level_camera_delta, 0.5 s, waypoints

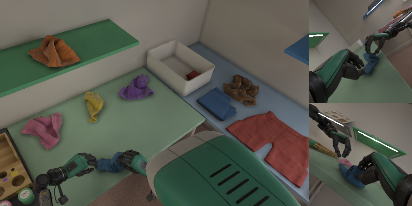R -67 967 529, -80 48 37, -43 -88 22, 17, tips 15 32 124, 21 64 125, 4 63 125, -12 62 122, -27 65 109. L -185 950 490, 42 82 38, -60 57 -56, 5, tips 15 -37 124, 21 -57 125, 4 -57 126, -13 -57 122, -28 -60 109. Base. Camera 1015, 6 72 69, 100 -9 0

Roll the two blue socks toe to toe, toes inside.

R501502499486500470483t502512496i499492498m500495499r500497500l500497500 L500500500500500500499t500499500i500500500m500500500r500500500l500500500 B500500500
